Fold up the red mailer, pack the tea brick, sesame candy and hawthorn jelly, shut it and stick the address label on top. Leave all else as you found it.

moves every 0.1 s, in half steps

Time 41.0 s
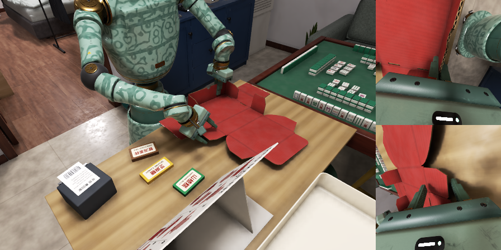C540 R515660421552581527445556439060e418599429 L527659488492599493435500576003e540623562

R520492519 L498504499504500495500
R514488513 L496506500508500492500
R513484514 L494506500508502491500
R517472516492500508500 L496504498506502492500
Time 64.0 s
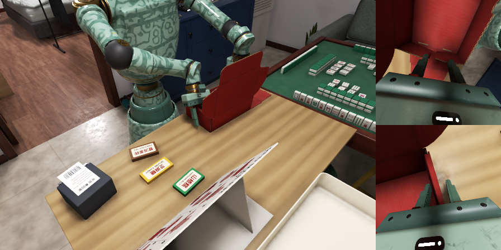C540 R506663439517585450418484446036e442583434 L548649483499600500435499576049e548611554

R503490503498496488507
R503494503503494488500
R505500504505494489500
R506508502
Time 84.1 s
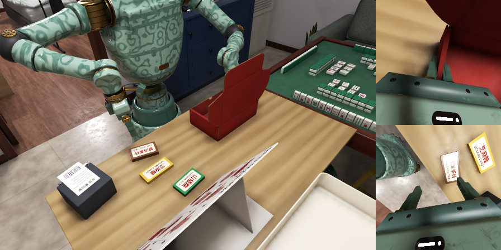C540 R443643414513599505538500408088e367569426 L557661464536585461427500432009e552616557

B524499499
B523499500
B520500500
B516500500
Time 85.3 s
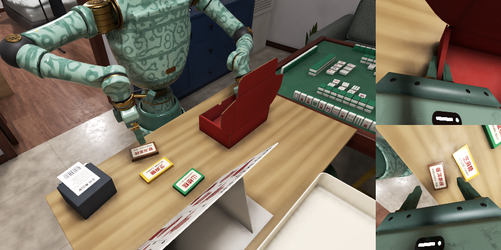C540 R451643405513599505538500408088e376569416 L565661455536585461427500432011e561616547

R498524504 L497492503502500501500
R498540504500500500497 L487456510509500508500
R497552503500500500497 L477418518518502519500
R497554503500500500497 L479408530521506522500
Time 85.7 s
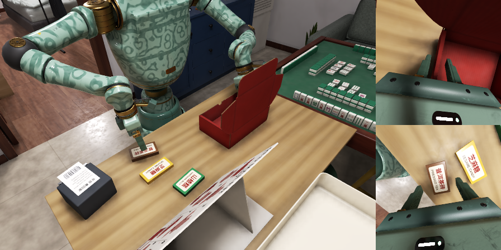C540 R451653405513599505538500408081e377571415 L561649458528591469426499432036e563613545

R497554501500500500497 L490416539521512522500
R500554500500500500497 L510438548515522521500
R501550503500500500497 L524460551509528519500
R499534502498500499497 L526476546506524516500
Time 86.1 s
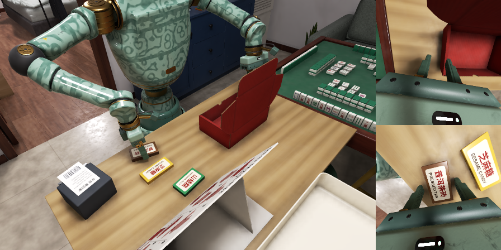C540 R451664406513599506538501408075e381575413 L564637468510596475416494445036e570605550

R498516499498500499497 L518484534503518512500
R500506500500500500497 L510490517501510507500
R499500502500500500497
hold
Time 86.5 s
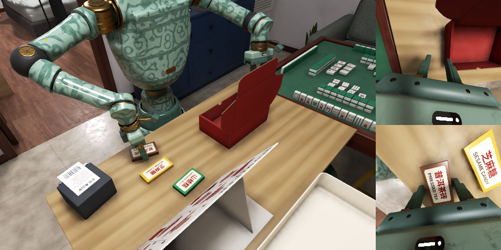C540 R451666406513599505538500408070e382575413 L566636471503597475413490451036e572603554

R500498500500500500497
hold
R500500500500500500497
hold
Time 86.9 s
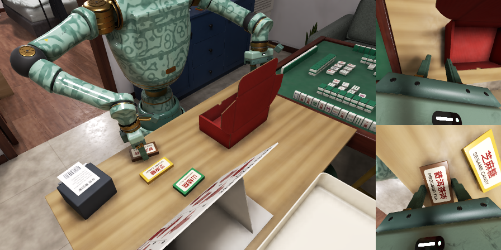C540 R451666406513599506538500408064e382575413 L566636471504597475414491451036e572603554

R499498502500500500497
R499498502
R500498500500500500497
R500500500
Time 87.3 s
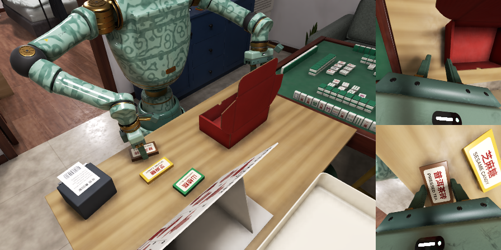C540 R451666406513599506538500408058e382575413 L566636471504597475414491451036e572603554

R500500500500500500497
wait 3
R507478503500498500500
R517454505500496500500
R531432509500494500500 L499498502
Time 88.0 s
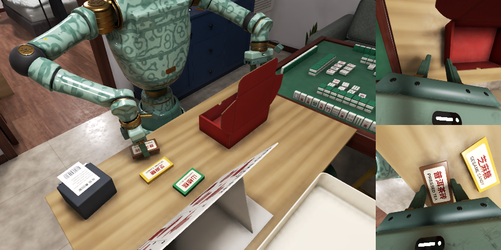C540 R453661406513599506540500408058e382574413 L566636471504597475414491451036e572603554

R548422514500490500500e525474487
R570434519500488500500
R587452521500488500500
R596468523500488500500
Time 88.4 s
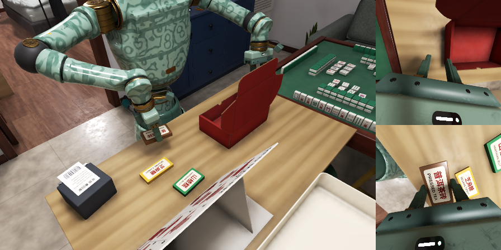C540 R467647410512599507547500412058e392570409 L566636471504597475414491451036e572603554

R600478525500488500500
R599482527501488498500
R599482527501488498500
R599484529500488500500
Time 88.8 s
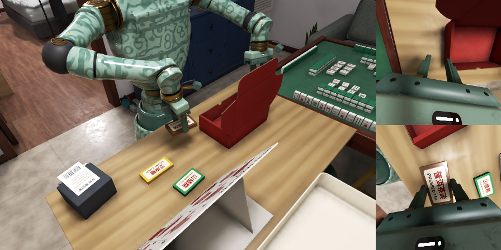C540 R490643415511599508555501417058e414569405 L566636471504597475414491451036e572603554

R596486534498488499500e600490505
R594492544499490497500
R589496551501490498500
R584500557500490500500
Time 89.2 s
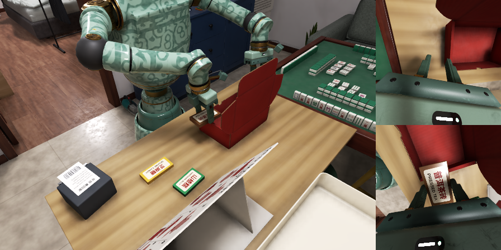C540 R511641424510599509562501422058e436568407 L566636471504597475414491451036e572603554

R582504563498492499500
R581506565499494497500
R580506562501492498500
R563506551501494498500
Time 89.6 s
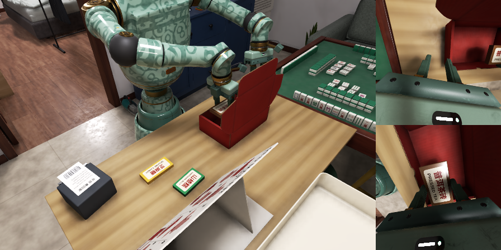C540 R529643438510599509567501426058e456571416 L566636471504597475414491451036e572603554

R544504536501496498500
R521502517
hold
R500498500
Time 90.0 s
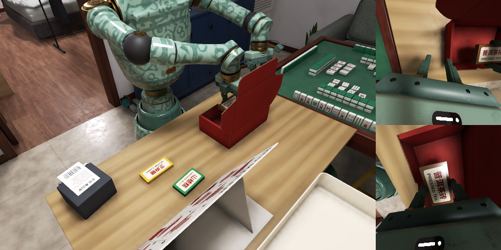C540 R535643443510599510568500427058e461572420 L566636471504597475414491451036e572603554

hold
R500500500
R503512497
R507528494498502499500
R505548493e509524510
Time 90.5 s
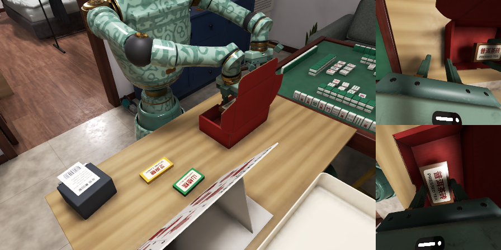C540 R536647442510599510568500427058e462574421 L566636471504597475414491451036e572603554

R502564496500502500500e508534512
R500570500e507542514
R500566500
R500546500
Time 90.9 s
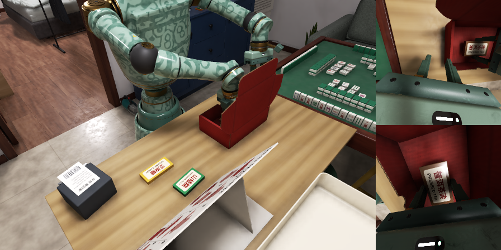C540 R537662442510599510567500426058e464583424 L566636471504597475414491451036e572603554

R499522502
R497506501
hold
R500500500
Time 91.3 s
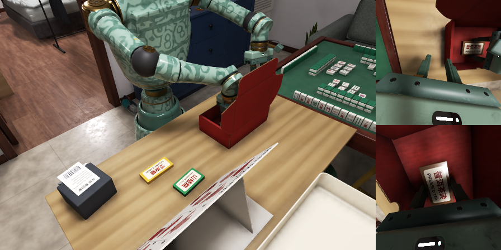C540 R537665442510599510567500426058e464585424 L566636471504597475414491451036e572603554

hold
hold
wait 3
R497496501
hold
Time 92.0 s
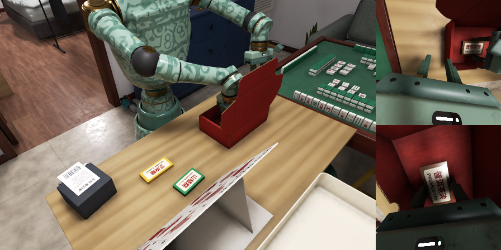C540 R537665442510599510567500426058e464585424 L566636471504597475414491451036e572603554

hold
hold
R499500502500500500516
hold
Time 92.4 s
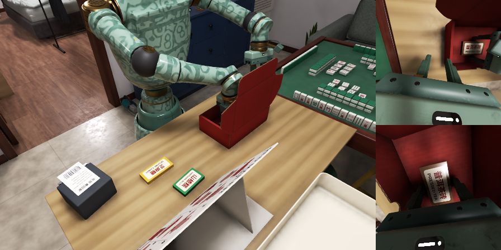C540 R537665442510599510567500426074e464585424 L566636471504597475414491451036e572603554

R500498500
R500498500
R499486502
R499466502
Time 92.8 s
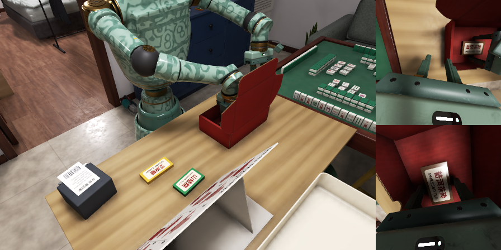C540 R537663442510599510567500426074e464584424 L566636471504597475414491451036e572603554

R500438500
R499414502
R488406493
R468418478e468442469
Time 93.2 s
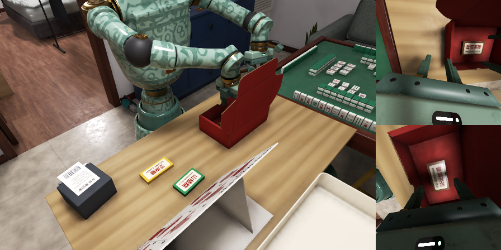C540 R535645441511599509567499426074e461574420 L566636471504597475414490451036e572603554

R447444460
R429480448
R417500439
R414506437
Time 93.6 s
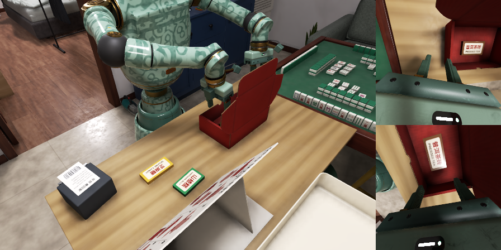C540 R519640429511599509567500426074e446569411 L566636471504597475414491451036e572603554

R414508437499498502500
R415508438
R418508437
R418510433500498500500
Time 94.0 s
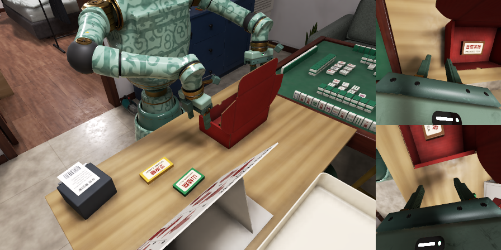C540 R501642415511599509568499427074e427570406 L566636471504597475414491451036e572603554

R420510433500498500503e422502493
R421510434e429500498
R421512434e434504502
R421512434499498502500
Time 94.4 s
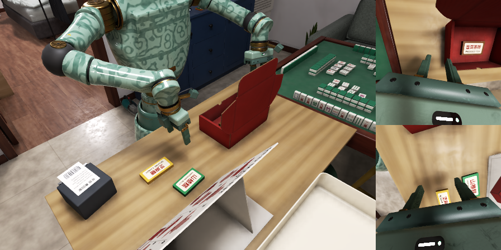C540 R483645400511599510569500427077e410571405 L566636471504597475414491451036e572603554

R420510432
R422512432
R432510441500500500503
R447506456
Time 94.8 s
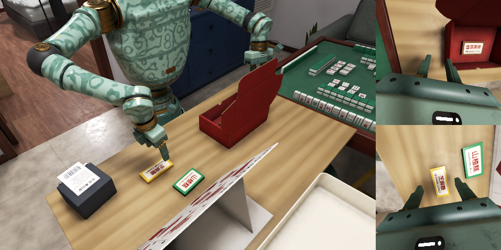C540 R467647386510599510570500428080e398572407 L566636471504597475414491451036e572603554

R468504473
R485500489
hold
hold
hold
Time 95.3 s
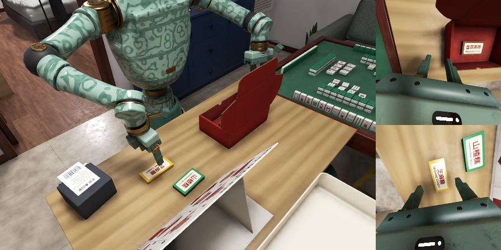C540 R464648383510599510569500428080e395573408 L566636471504597475414491451036e572603554

hold
hold
R502512501500500500497
R504528500
R504544500
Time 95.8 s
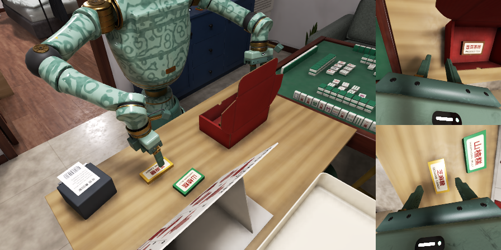C540 R465651383510599510569500428080e397574407 L566636471504597475414491451036e572603554

R502552501
R502558501e516518498
R500554500
R500536500498500499497
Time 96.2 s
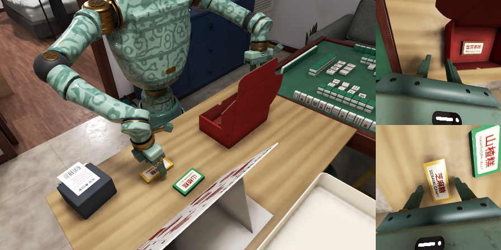C540 R465663383510599510569500428077e400579407 L566636471504597475414491451036e572603554

R499518502
R499506502500500500497
R500500500
R500498500500500500497
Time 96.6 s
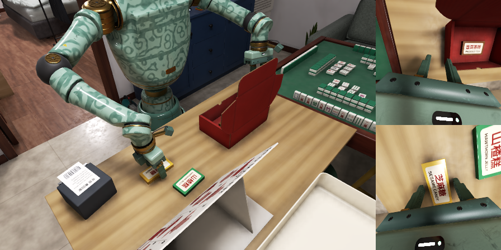C540 R465666383510599510570500428071e401580407 L566636471504597475414491451036e572603554

hold
R500498500500500500497
hold
R499498502500500500497
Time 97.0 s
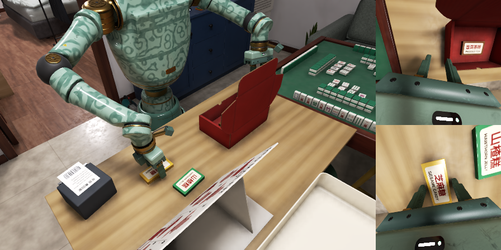C540 R465666383510599510570500428065e401580407 L566636471504597475414491451036e572603554

hold
R498500499500500500497
R500500500
R499498502500500500497
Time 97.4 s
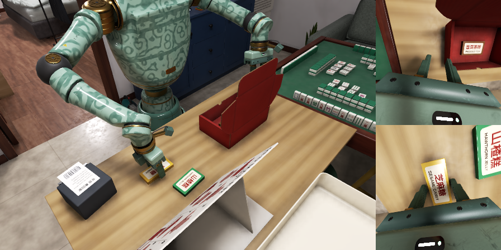C540 R465666383510599510570500428059e401580407 L566636471504597475414491451036e572603554

R499498502
R500500500500500500497
R500500500
R500498500500500500497
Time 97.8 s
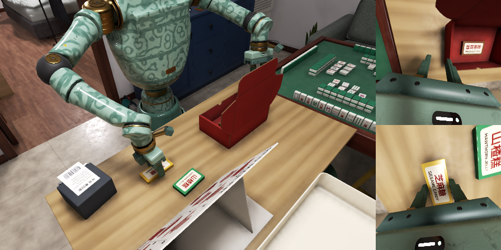C540 R465666383510599510570500428053e401580407 L566636471504597475414491451036e572603554

hold
R499498502500500500497
hold
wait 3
R505478504
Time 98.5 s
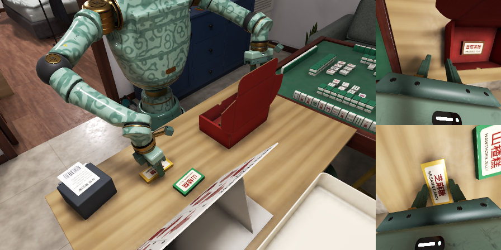C540 R465666384510599510570500428050e401580407 L566636471504597475414491451036e572603554

R512454512
R523432523
R535422534500502500500
R553432549
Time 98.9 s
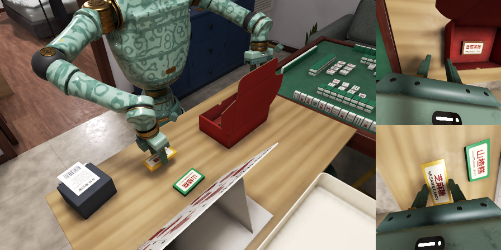C540 R470652388510599510569500428050e400575407 L566636471504597475414491451036e572603554

R566452558
R573470563e553482492
R575478569
R577480569500502500500
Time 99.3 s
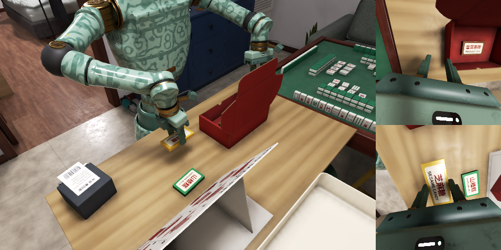C540 R486644402510599510569500427050e411571405 L566636471504597475414491451036e572603554

R575482569
R576484567
R578488568
R579494566501500498500
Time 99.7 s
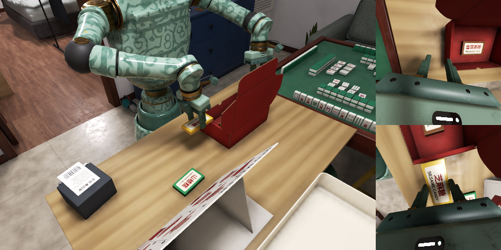C540 R503641417510599509568500427050e428569406 L566636471504597475414491451036e572603554

R581498565e583494520
R582500563
R580502562500502500500
R582506563
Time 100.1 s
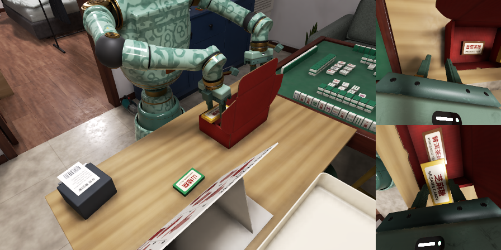C540 R522642431510599509568500426050e447569412 L566636471504597475414491451036e572603554

R579506559
R564504549501500498500
R544502536
R521500517
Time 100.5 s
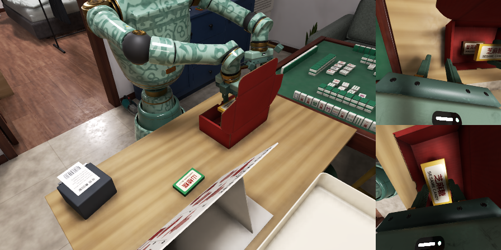C540 R536643442510599510567501426050e462572420 L566636471504597475414491451036e572603554

hold
hold
hold
R500512500
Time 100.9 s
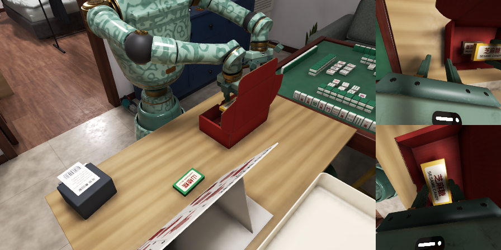C540 R537643442510599510567500426050e462572421 L566636471504597475414491451036e572603554

R503526499
R503540499
R502550501
R499554502
